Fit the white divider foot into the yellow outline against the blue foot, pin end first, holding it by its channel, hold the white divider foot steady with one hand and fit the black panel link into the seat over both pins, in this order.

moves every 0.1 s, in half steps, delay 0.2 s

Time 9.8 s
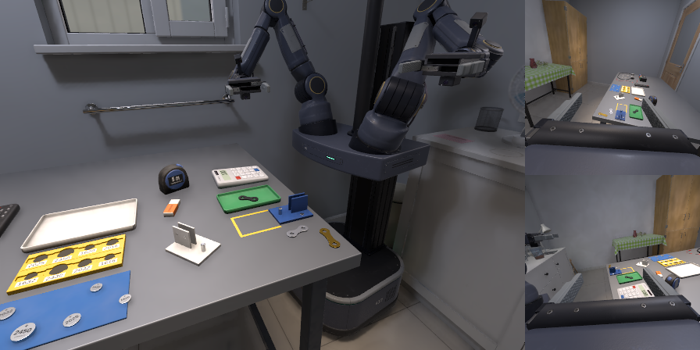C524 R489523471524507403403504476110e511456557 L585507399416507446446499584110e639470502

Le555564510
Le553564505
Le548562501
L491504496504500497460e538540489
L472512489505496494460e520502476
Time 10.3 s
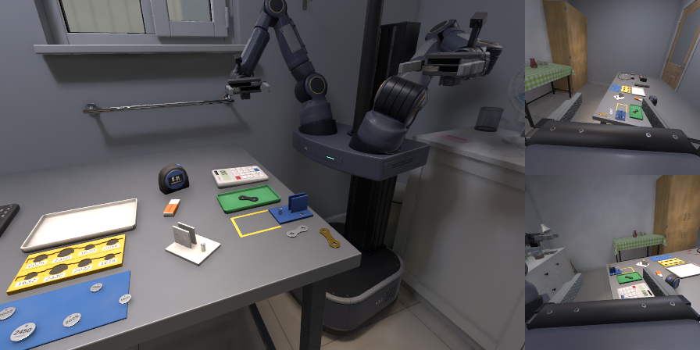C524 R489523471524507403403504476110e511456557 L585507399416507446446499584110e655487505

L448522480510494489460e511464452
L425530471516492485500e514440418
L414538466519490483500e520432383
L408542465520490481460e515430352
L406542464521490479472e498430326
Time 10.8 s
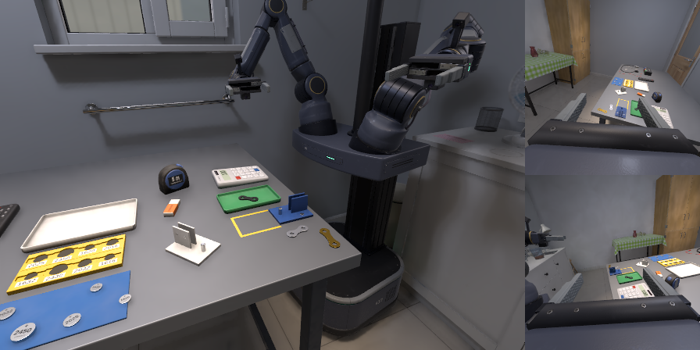C524 R489523471524507403403504477110e511456557 L573512394420519443442496581087e661486494

L404542464521488479500e466424320
L405540466518488480500e427420333
L405536466517490482500
L404538465517490482500
L405538466517490484500
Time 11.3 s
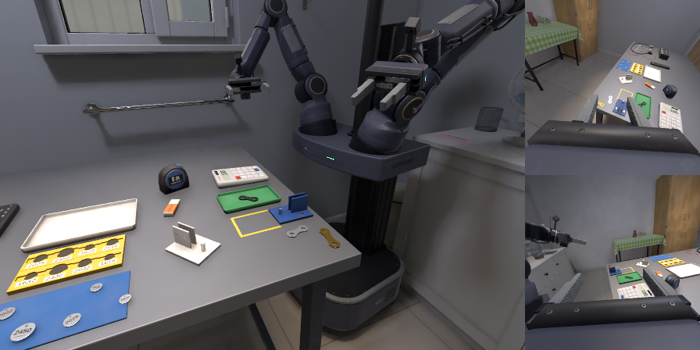C524 R489523471524507403403504477110e511456557 L548523385431543442433493574052e656466452

L404538465514490484500
L404538465513490486500
L405538466512490488500
L406536464511490490500
L406534464510492489500
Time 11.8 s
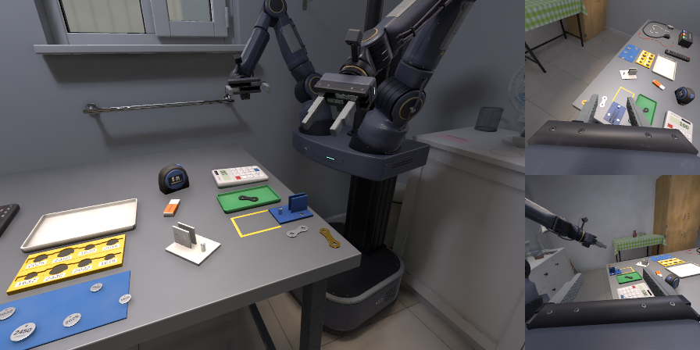C524 R489523471524507403403504477110e511456557 L523534376444560444426493567052e618451432

L404534465509492491500
L404534465508492493500
L406532464505492494500
L405532462505494494500
L405532462504494495500
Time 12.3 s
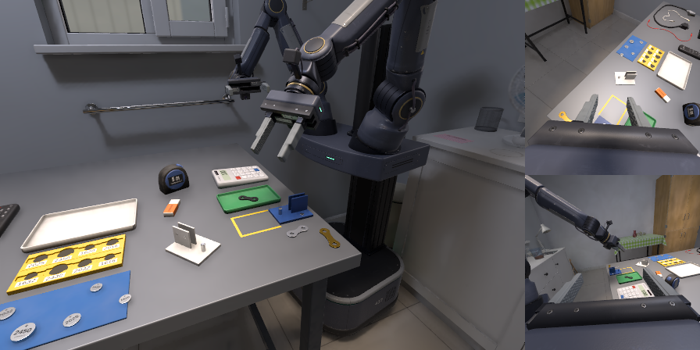C524 R489523471524507403403504477110e511456557 L498543367454570445420495560052e585453424

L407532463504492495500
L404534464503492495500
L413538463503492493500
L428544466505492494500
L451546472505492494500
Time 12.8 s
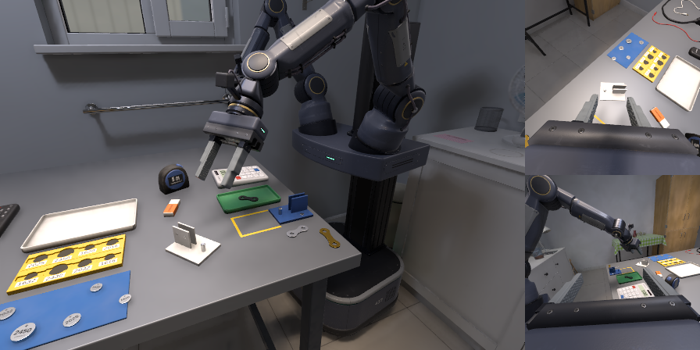C524 R489523471524507403403504477110e511456557 L473553358462574445416497555052e561467415

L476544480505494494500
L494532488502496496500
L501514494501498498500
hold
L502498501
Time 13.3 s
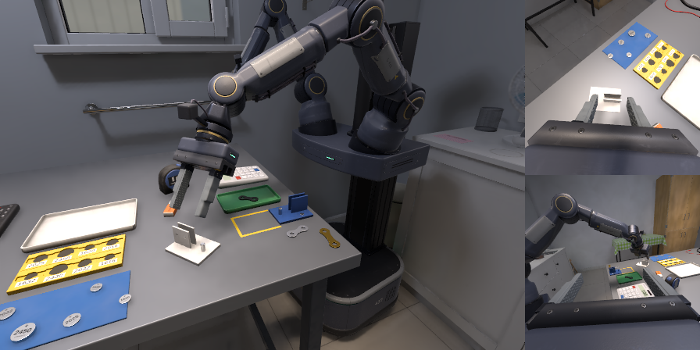C524 R489523471524507403403504477110e511456557 L464564353469579447413500550052e548483410

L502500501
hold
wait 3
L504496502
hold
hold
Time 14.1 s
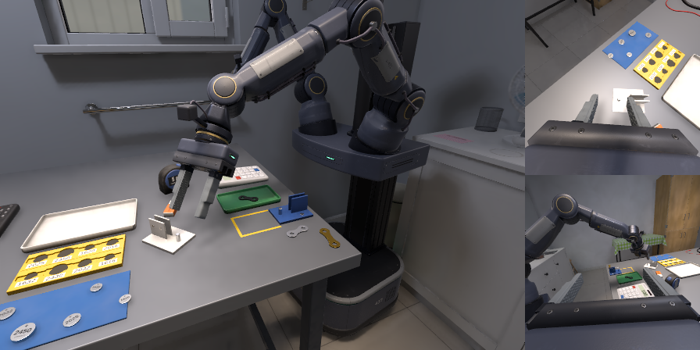C524 R489523471524507403403504477110e511456557 L464564353470579447413500550052e548483410

hold
L484498510500498500500
L464496520
L445498532500496500500
L438502533499494502500
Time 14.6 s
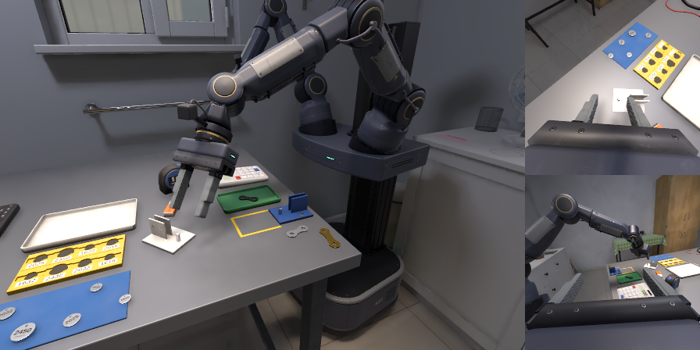C524 R489523471524507403403504477110e511456557 L463563353470579447413500549052e547483410

L448516522
L471528502
L486534487
L492534485
L495532487
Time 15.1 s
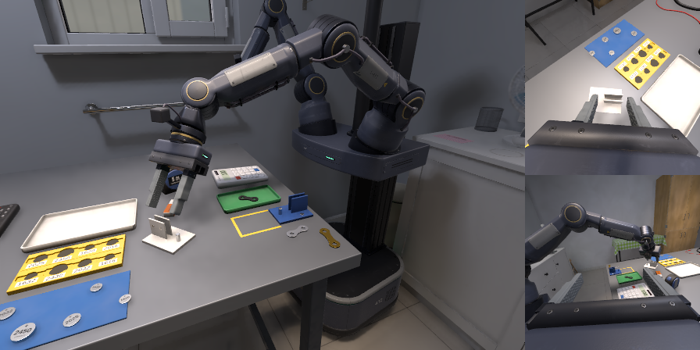C524 R489523471524507403403504477110e511456557 L450567358471579446411500546052e537494414

L496528489e484528501
L499514493500498500500
hold
L503498499
L503498499500500500460
